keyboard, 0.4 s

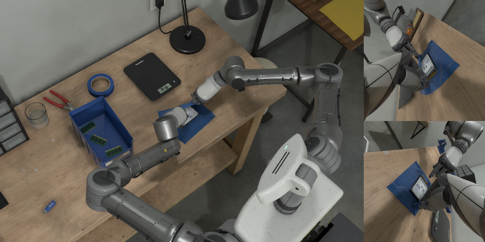R 145 1543 1022, -34 90 27, -68 -3 -73, 0, tips 17 40 136, 18 55 136, 7 49 67, -11 46 60. L 44 1544 913, -28 90 33, -71 4 -71, 0, tips 17 -44 134, 19 -56 135, 7 -47 74, -11 -45 65. Base. Camera 1586, 5 86 51, 100 -5 0

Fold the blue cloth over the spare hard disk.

R> f1 w1 L> d1 f1 thumb 0 1 0
